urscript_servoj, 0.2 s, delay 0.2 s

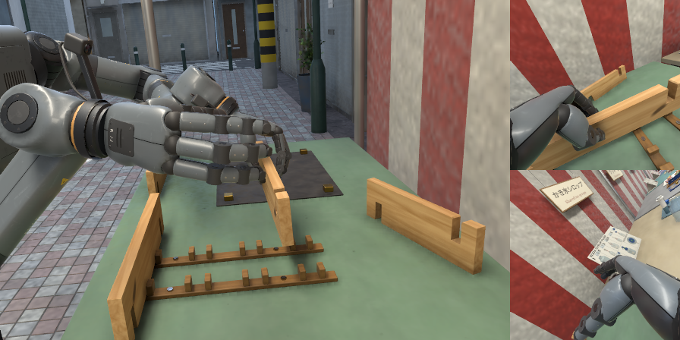R joints -5 13 -10 143 -22 -61 114, 533 -257 1092, 89 43 -15, 43 -90 -5, 96, tips 17 -13 122, 29 106 123, 6 107 125, -18 107 121. L joints 45 62 -60 128 24 -68 95, 566 83 924, 17 -28 -94, -98 -14 -14, 12, tips 17 -28 124, 24 -56 125, 6 -57 125, -14 -58 120. Torso joints 605. Base. Camera 576 -745 1196, -5 95 -30, 100 3 -7
servoj([-0.0839, 0.2258, -0.1785, 2.4939, -0.3767, -1.0683, 1.9833]) # right
rq_move(0) # right
set_thumb([0.017, -0.013, 0.122]) # right
set_index([0.029, 0.106, 0.123]) # right
set_middle([0.006, 0.107, 0.125]) # right
set_ring([-0.018, 0.107, 0.121]) # right
servoj([0.7800, 1.0744, -1.0400, 2.2274, 0.4119, -1.1781, 1.6526]) # left
rq_move(224) # left
set_thumb([0.017, -0.028, 0.124]) # left
set_index([0.024, -0.056, 0.125]) # left
set_middle([0.006, -0.057, 0.125]) # left
set_ring([-0.014, -0.058, 0.120]) # left
set_torso([0.605])
set_base([0.000, 0.000, 0.0000])

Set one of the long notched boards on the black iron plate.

servoj([-0.0859, 0.2249, -0.1791, 2.4941, -0.3786, -1.0674, 1.9841]) # right
servoj([0.6939, 1.3294, -0.9431, 2.1823, 0.5769, -0.9138, 1.5241]) # left
rq_move(255) # left
set_thumb([0.021, -0.064, 0.108]) # left
set_index([0.022, -0.035, 0.115]) # left
set_middle([0.006, -0.044, 0.119]) # left
set_ring([-0.014, -0.054, 0.119]) # left
set_base([0.000, 0.000, -0.0001])
